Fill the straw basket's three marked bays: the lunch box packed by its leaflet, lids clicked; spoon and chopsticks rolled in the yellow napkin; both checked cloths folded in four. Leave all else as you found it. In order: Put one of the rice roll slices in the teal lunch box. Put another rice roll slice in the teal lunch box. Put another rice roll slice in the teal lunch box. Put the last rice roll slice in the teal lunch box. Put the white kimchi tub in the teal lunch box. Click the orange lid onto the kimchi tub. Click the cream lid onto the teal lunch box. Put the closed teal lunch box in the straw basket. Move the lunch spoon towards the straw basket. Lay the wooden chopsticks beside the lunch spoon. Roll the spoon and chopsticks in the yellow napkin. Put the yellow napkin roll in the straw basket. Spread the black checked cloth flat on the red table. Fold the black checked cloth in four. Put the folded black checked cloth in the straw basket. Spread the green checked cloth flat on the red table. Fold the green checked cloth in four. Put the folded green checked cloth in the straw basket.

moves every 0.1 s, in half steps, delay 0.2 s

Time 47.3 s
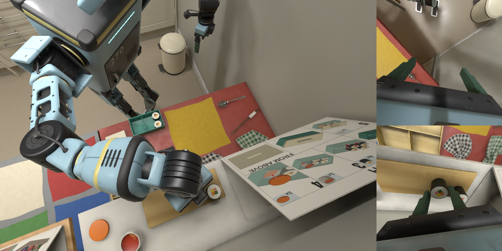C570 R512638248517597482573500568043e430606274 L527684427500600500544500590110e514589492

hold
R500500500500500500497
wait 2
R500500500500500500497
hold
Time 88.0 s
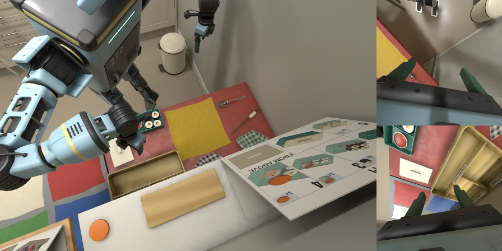C570 R455677287489598481587500451070e393619263 L527685427500600500544500590110e514589492

R490444445502474501500
R485438447502474501500
R481444448502476501503
R481442448500476500500
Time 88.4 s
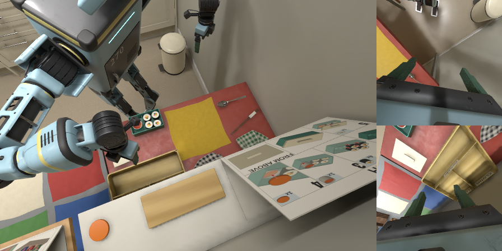C570 R453663275495598481595500470070e384619264 L527684427500600500544500590110e514589492

R480442450500476500500
R480442450502476501500
R478442449502474501500
R481446448500474500500
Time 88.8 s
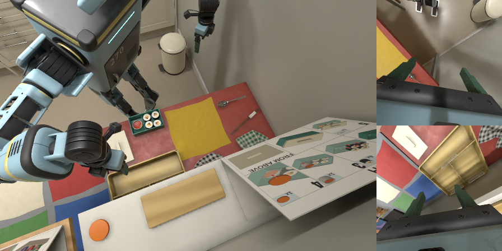C570 R448650264498598482599500488073e378621265 L527684427500600500544500590110e514589492

R488466444502476501500
R496486440502478501500
R498496439502478501500
R496498438502478501500
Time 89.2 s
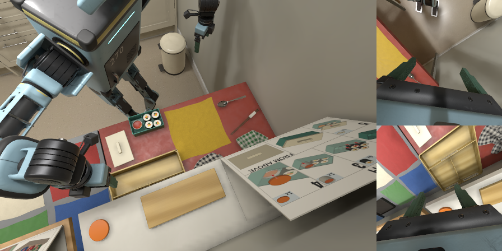C570 R445640252502599484600500507073e376621265 L527684427500600500544500590110e514589492

R496498440502478501500e503492503
R497498441502478501500
R502498453
R505504464497496501500
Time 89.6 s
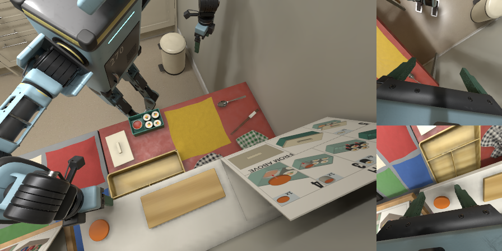C570 R444640238504599487597499524073e376621265 L527684427500600500544500590110e514589492

R505504470
R505502470
R505502470
R506504473
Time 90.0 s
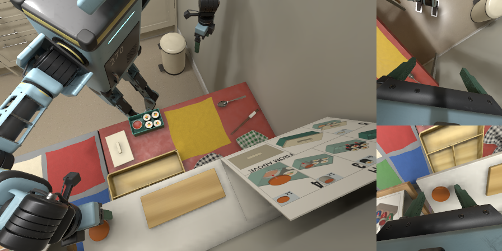C570 R445640230504599487596500528073e378619265 L527684427500600500544500590110e514589492

R503502484500500500500
hold
R500500500
hold
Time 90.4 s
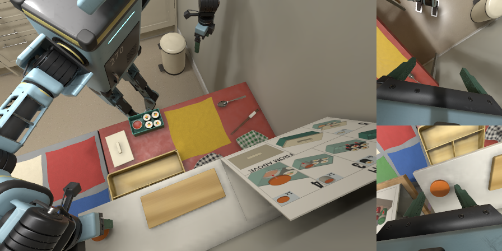C570 R446641225504599487596500528073e381618265 L527684427500600500544500590110e514589492

hold
hold
R501506496500500500497
R502512494500500500496
R502516492
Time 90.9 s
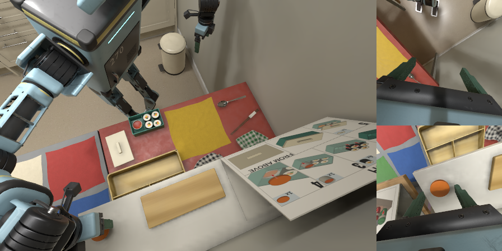C570 R446641225504599487596500528072e381618265 L527684427500600500544500590110e514589492

R502516492500500500497
R501514496
R501512498
R500510500
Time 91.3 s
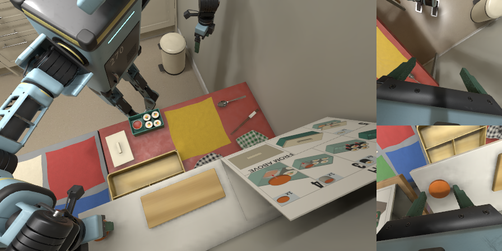C570 R446644224504599487596500528066e381619265 L527684427500600500544500590110e514589492

R500510500
hold
R500502500500500500497
R500502500500500500497
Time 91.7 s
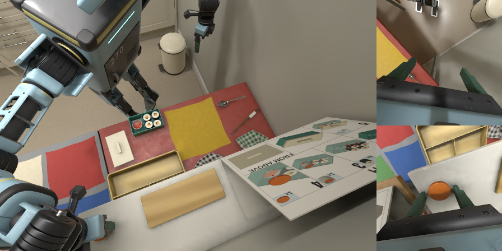C570 R446646224504599487596500528066e380620265 L527684427500600500544500590110e514589492

hold
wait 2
R500502500500500500494
hold
R500502500500500500494
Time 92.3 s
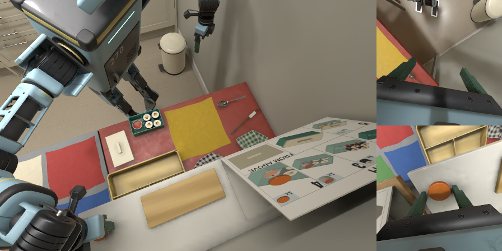C570 R446646224504599486596500528063e380620265 L527684427500600500544500590110e514589492

hold
R500502500500500500494
hold
hold
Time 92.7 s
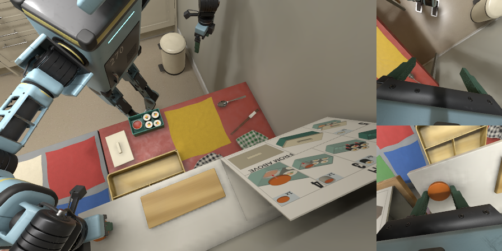C570 R446646224504599486596500528053e380620265 L527684427500600500544500590110e514589492

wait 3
R500498500
R499496502
R499494502
R497494501
R499494502
R498492506
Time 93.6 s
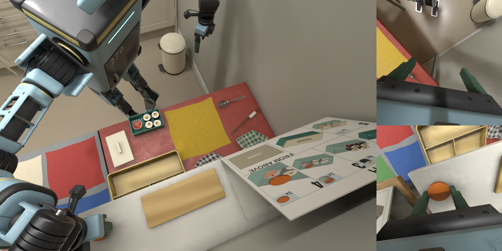C570 R446646224504599486596500528053e380620265 L527684427500600500544500590110e514589492

R496490520
R492488533
R490486541
R491488543502502501500
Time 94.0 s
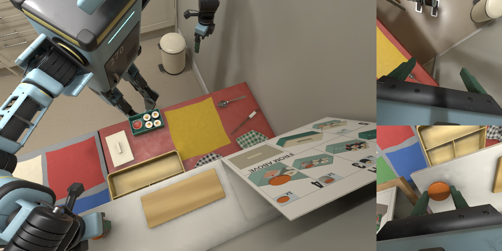C570 R446644226504599486596500528053e380620265 L527684427500600500544500590110e514589492

R497494549502510501500
R504502556502518501500
R506506561500522500500
R506506561500522500500
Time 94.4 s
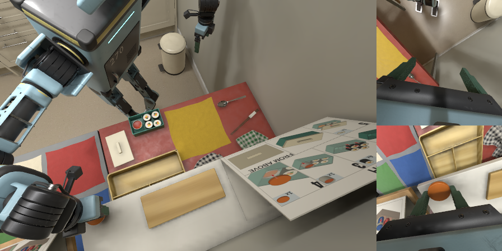C570 R444642236504599486597500525053e376621265 L527684427500600500544500590110e514589492

R506504561502522501500
R506508561502524501500e502494501
R511530560502524501500e502498501
R518550558500524500500e504502499
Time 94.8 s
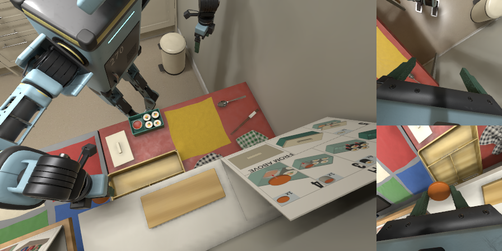C570 R446643249501599486600500508053e376622265 L527684427500600500544500590110e514589492

R520560556500524500500e509506499
R520558556501524498500e511502497
R518558556503524499500e514500496
R518558556503524499500e518498495
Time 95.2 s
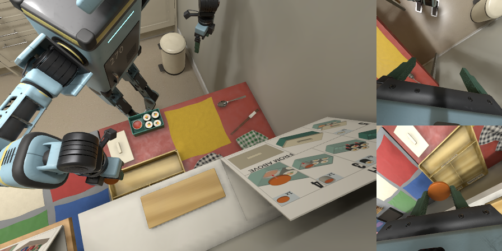C570 R449652262498599485599500489053e377622265 L527684427500600500544500590110e514589492

R518560556502526501500e525494495
R518558556500526500500
R511556558501526498500
R503558559501528498500
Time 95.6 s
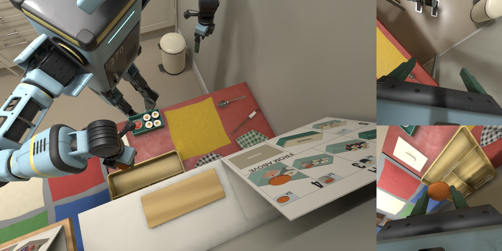C570 R453665275495599487595500470053e381621264 L527684427500600500544500590110e514589492

R499558558500530500500
R499558558502530501500
R500558561502530501500
R500558561500530500500e545496497
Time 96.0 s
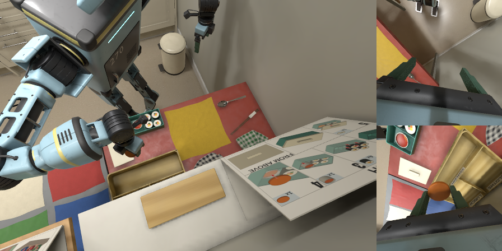C570 R455678287493599487587500450053e388621263 L527684427500600500544500590110e514589492

R501558559501530498500e550498501
R501556559501530498500e556504503
R500558561502530501500
R499556558502530501500
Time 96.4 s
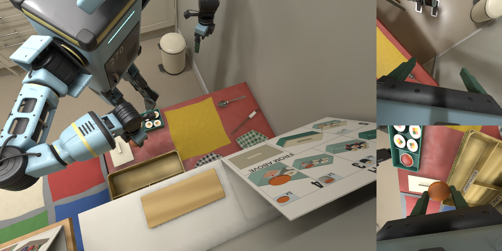C570 R455691301491599489573500432053e399621263 L527684427500600500544500590110e514589492

R490548553500526500500
R479540548501524498500
R476536545501524498500
R474536544500522500500
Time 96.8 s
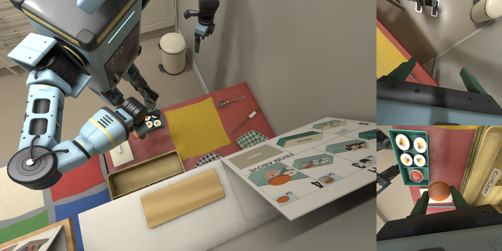C570 R454703313488599492557500418053e412624264 L527684427500600500544500590110e514589492

R475538547500522500500e539520508
R478536545500522500500
R481526534
R485518522502504501500
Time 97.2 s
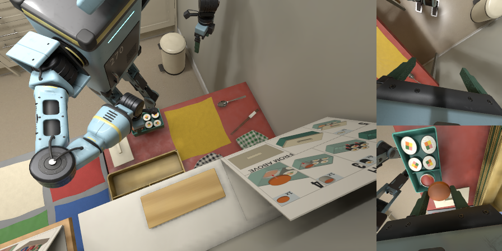C570 R449712324488599494541499409053e419629265 L527684427500600500544500590110e514589492

R486518519
R488518517
R495510511
hold
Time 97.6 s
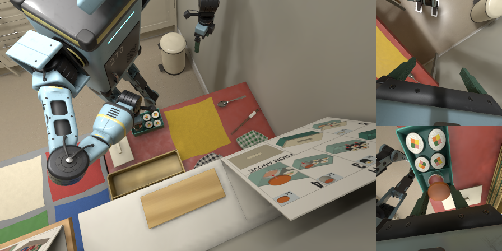C570 R445717330487599495536500407053e424634267 L527684427500600500544500590110e514589492

hold
hold
hold
R500510500500500500490
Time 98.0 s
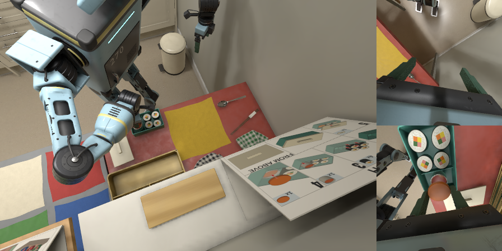C570 R444718331487599495536500407053e426635267 L527684427500600500544500590110e514589492

R498522499
R498526499
R500526500
R500526500
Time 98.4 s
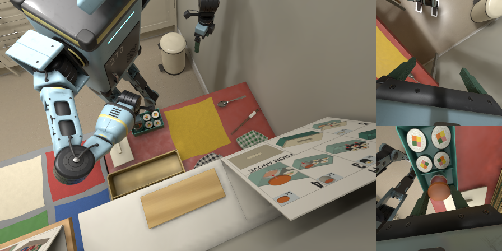C570 R444721331487599495536500407052e426637267 L527684427500600500544500590110e514589492

R500524500
R502518501
R500512500
R500508500
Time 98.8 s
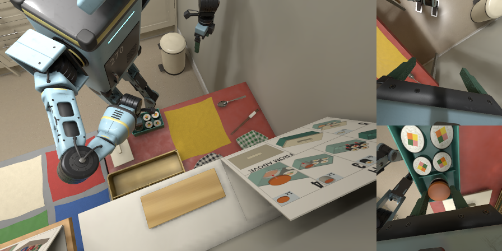C570 R444726331487599495536500407052e427640268 L527684427500600500544500590110e514589492

R500508500
R500508500e494516500
R500508500e490520499
hold
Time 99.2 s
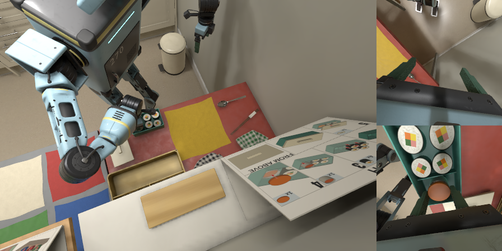C570 R444729331487599495536500407052e427642268 L527684427500600500544500590110e514589492

R500504500
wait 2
R500506500
R500508500
R500510500
R500512500
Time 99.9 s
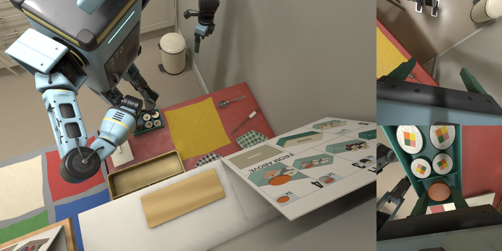C570 R444729331487599495536500407052e426644268 L527684427500600500544500590110e514589492

R500512500
R500514500
hold
hold
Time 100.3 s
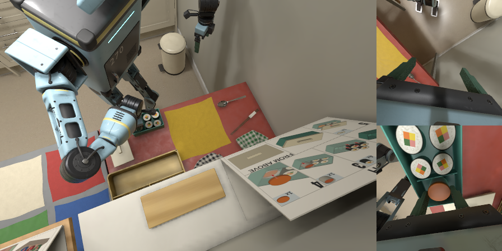C570 R444730331487599494536500407052e426645268 L527684427500600500544500590110e514589492

hold
R500510500
R500506500
R500502500
R500498500
R500496500
R500492500
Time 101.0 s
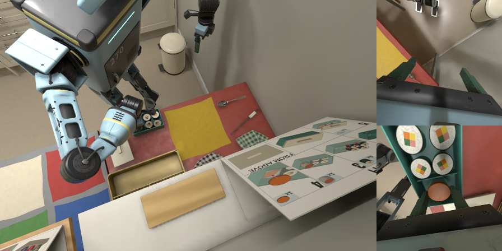C570 R444730331487599495536500407052e426645268 L527684427500600500544500590110e514589492

R500490500
R500490500
hold
hold
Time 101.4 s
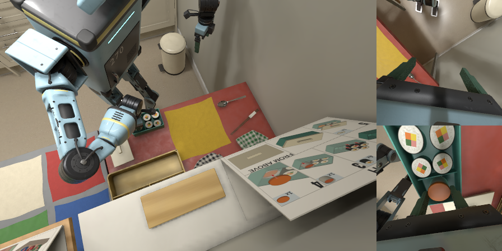C570 R444728331487599495536500407052e425644268 L527684427500600500544500590110e514589492

hold
R500504500
R500508500
R500508500
R500508500
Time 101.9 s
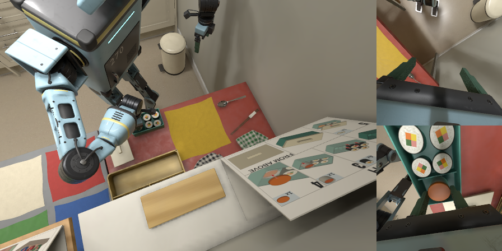C570 R444728331487599495536500407052e425644268 L527684427500600500544500590110e514589492

hold
R500502500
R500500500
hold
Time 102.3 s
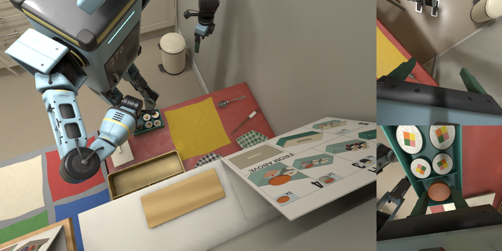C570 R444730331487599495536500407052e426645268 L527684427500600500544500590110e514589492

R500500500500500500510
R500500500500500500508
hold
hold
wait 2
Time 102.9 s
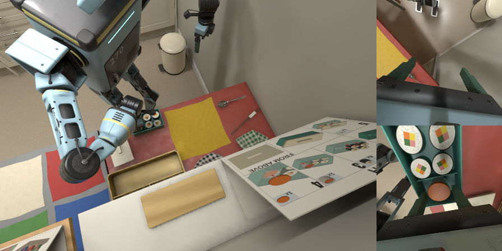C570 R444730331487599495536500407060e425645268 L527684427500600500544500590110e514589492

R502486501
R502472501
R502468501
R504468499500498500496
R512470487500486500500
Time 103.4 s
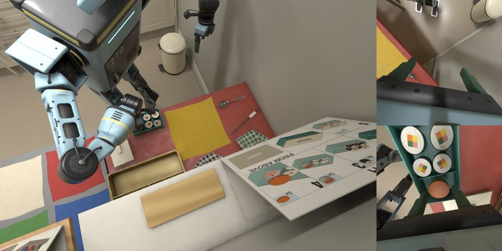C570 R445726331487599495536500407060e425643268 L527684427500600500544500590110e514589492

R520472477500476500497e495466496
R522474471500472500500
R524474470500470500497
R524472470500468500500
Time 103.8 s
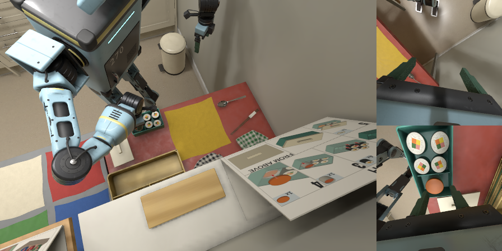C570 R448719328488599494547500412053e424637267 L527684427500600500544500590110e514589492

R522474471498472499500
R514486483498484499500
R506496495500494500500
R500500500
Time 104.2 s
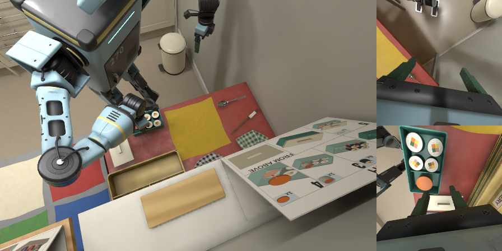C570 R453713322490599491565499424050e420632265 L527684427500600500544500590110e514589492

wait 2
L501500503
L506498508501500498500
R500500500 L513496519
L518494529501500496500
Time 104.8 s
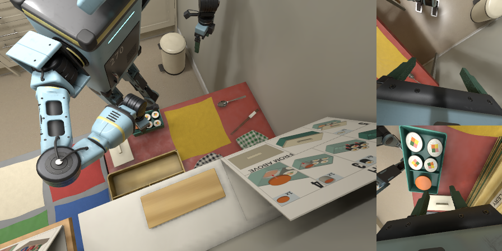C570 R453713321490599491566500425050e420631265 L527684427500600500544500590110e514589492

L522492538502500494500
L526492546502500494500
L528492553502500494500e475512547
L528494559502500494500e470512551
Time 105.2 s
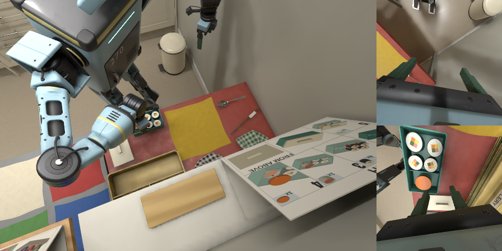C570 R453713321490599491566500425050e420631265 L531683433503600500544498590110e511590498

L524496564
L519500567501502496500
L515506565501504496500
L510514564500508500500
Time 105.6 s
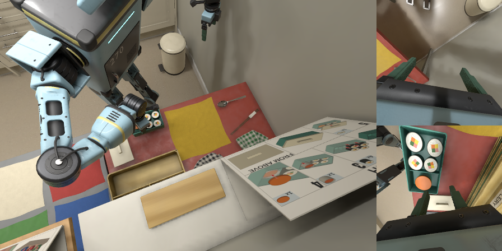C570 R453713321490599491566500425050e420631265 L537681446506600501544496590110e505595510

L504522556499510502500
L498528547499512504500e473566548
L495534536497516503500e476578543
L491542522496520505500e484584533
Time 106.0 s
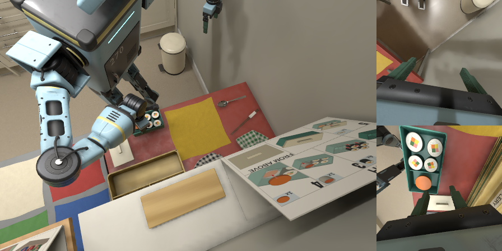C570 R453713321490599491566500425050e420631265 L539684460507600500548497587110e497605523

L487548509496524507500e492590520
L486550491496528507500e498594512
L486546477494532505500e506592500
L484548464494536505500e514594488
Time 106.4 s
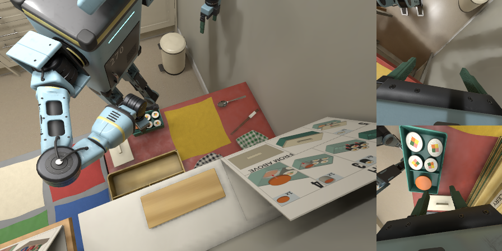C570 R453713321490599491566500425050e420631265 L537694465501600496561503579110e494624530

L484542451494540505500e521588479
L487536440495544503500e532582466
L487534433497546501500e536574459
L488524429498546499500e541562450
